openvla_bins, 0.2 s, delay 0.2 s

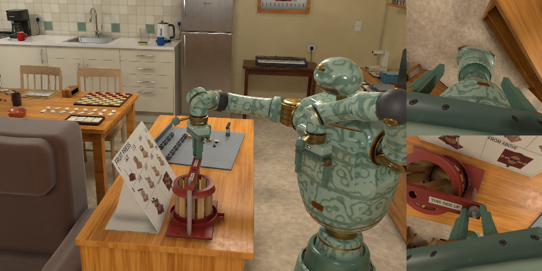R -22 70 1597, -3 94 34, -41 -32 85, 23. L 354 131 1404, -1 94 35, -52 -30 80, 110. Base. Camera 832, 2 -94 -35

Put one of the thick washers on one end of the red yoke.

128 128 128 128 128 128 120 128 128 128 128 128 128 255 128 128 128
